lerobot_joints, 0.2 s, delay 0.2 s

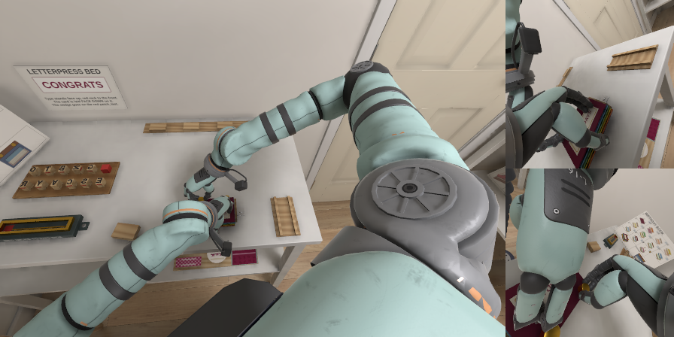R joints 64 68 -87 114 82 -30 4, 406 -166 867, 0 0 -100, 42 91 0, 10, tips 11 28 103, 17 52 106, 3 50 104. L joints 49 4 -68 97 48 -81 53, 320 -174 863, 1 -1 -100, -49 87 -2, 53, tips 13 -7 104, 18 -72 105, 3 -72 105. Torso joints 293. Base. Head -40 49. Camera 90 -51 1415, 45 -42 -79, -64 -77 5
{"right_j1.pos": 63.7, "right_j2.pos": 68.4, "right_j3.pos": -87.2, "right_j4.pos": 113.8, "right_j5.pos": 81.9, "right_j6.pos": -30.4, "right_j7.pos": 4.1, "right_grip.pos": 12, "right_thumb_x.pos": 10.9, "right_thumb_y.pos": 28.5, "right_thumb_z.pos": 103.5, "right_index_x.pos": 16.7, "right_index_y.pos": 52.1, "right_index_z.pos": 105.5, "right_middle_x.pos": 2.8, "right_middle_y.pos": 49.9, "right_middle_z.pos": 104.3, "left_j1.pos": 48.8, "left_j2.pos": 4.2, "left_j3.pos": -68.3, "left_j4.pos": 96.9, "left_j5.pos": 47.7, "left_j6.pos": -81.5, "left_j7.pos": 53.4, "left_grip.pos": 65, "left_thumb_x.pos": 12.8, "left_thumb_y.pos": -6.8, "left_thumb_z.pos": 104.4, "left_index_x.pos": 17.8, "left_index_y.pos": -71.7, "left_index_z.pos": 104.9, "left_middle_x.pos": 3.4, "left_middle_y.pos": -72.3, "left_middle_z.pos": 105.2, "t1.pos": 292.9, "forward.pos": 0.0, "left.pos": 0.0, "turn_left.pos": 0.0, "pan.pos": -40.0, "tilt.pos": 48.7}

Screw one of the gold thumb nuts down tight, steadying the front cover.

{"right_j1.pos": 61.9, "right_j2.pos": 63.5, "right_j3.pos": -80.3, "right_j4.pos": 102.5, "right_j5.pos": 122.3, "right_j6.pos": -49.5, "right_j7.pos": -46.8, "right_grip.pos": 19, "right_thumb_x.pos": 12.7, "right_thumb_y.pos": 26.2, "right_thumb_z.pos": 103.4, "right_index_x.pos": 14.1, "right_index_y.pos": 56.7, "right_index_z.pos": 105.9, "right_middle_x.pos": 2.7, "right_middle_y.pos": 52.7, "right_middle_z.pos": 104.7, "left_j1.pos": 48.9, "left_j2.pos": 4.0, "left_j3.pos": -68.5, "left_j4.pos": 95.6, "left_j5.pos": 48.4, "left_j6.pos": -81.4, "left_j7.pos": 53.0, "left_grip.pos": 67, "left_thumb_x.pos": 12.9, "left_thumb_y.pos": -7.0, "left_thumb_z.pos": 104.4, "left_index_x.pos": 17.8, "left_index_y.pos": -71.8, "left_index_z.pos": 104.9, "left_middle_x.pos": 4.3, "left_middle_y.pos": -74.2, "left_middle_z.pos": 106.2, "t1.pos": 292.3, "forward.pos": 0.0, "left.pos": 0.0, "turn_left.pos": 0.0, "pan.pos": -39.9, "tilt.pos": 48.7}
